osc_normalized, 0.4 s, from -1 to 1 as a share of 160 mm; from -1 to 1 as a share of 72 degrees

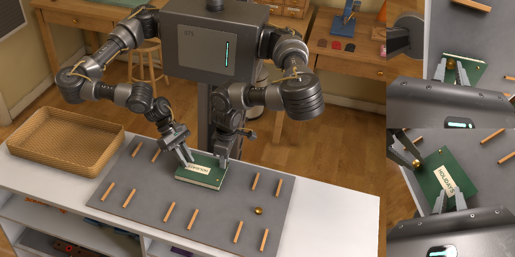R 415 36 51, 23 61 -76, 94 -35 1, 20. L 378 156 55, 0 0 -100, 100 0 0, 23. Base. Camera 1310 403 1053, -70 -27 -66, -35 94 -1

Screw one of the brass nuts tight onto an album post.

[0.000, 0.000, 0.000, 0.000, 0.000, 0.000, 0.64, 0.001, 0.006, -0.001, 0.000, -0.001, -0.703, 0.77, 0.000, 0.000, 0.000]
